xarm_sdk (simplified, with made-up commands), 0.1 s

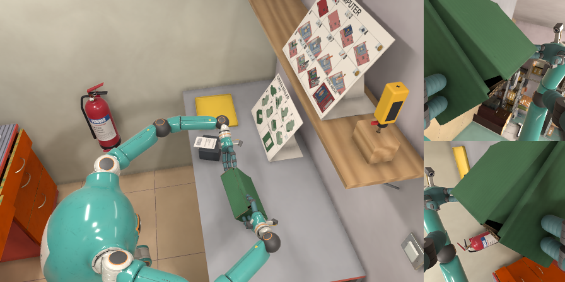R 633 -103 171, -2 91 -41, -18 -41 -90, 89, tips 0 -54 146, 12 51 147, -12 52 146. L 641 125 172, -10 -91 -41, 13 -42 90, 90, tips 0 54 146, 12 -52 147, -12 -53 147. Base. Camera 333 -802 1404, 16 67 -73, 96 -29 -5
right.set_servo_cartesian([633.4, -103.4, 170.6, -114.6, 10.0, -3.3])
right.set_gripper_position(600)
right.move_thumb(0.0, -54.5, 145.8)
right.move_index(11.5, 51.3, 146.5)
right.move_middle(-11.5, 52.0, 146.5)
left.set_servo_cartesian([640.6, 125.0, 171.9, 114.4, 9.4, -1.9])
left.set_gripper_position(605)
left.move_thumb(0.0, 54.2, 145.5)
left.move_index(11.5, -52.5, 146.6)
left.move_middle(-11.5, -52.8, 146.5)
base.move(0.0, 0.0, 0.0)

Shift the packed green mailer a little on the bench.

right.set_servo_cartesian([635.3, -97.3, 172.9, -113.3, 11.6, -2.6])
right.set_gripper_position(503)
right.move_index(11.5, 48.3, 147.5)
right.move_middle(-11.5, 44.2, 147.0)
left.set_servo_cartesian([641.6, 118.7, 174.1, 113.4, 10.6, -2.2])
left.set_gripper_position(504)
left.move_thumb(0.0, 54.3, 145.5)
left.move_index(11.5, -46.5, 147.6)
left.move_middle(-11.5, -45.6, 147.4)
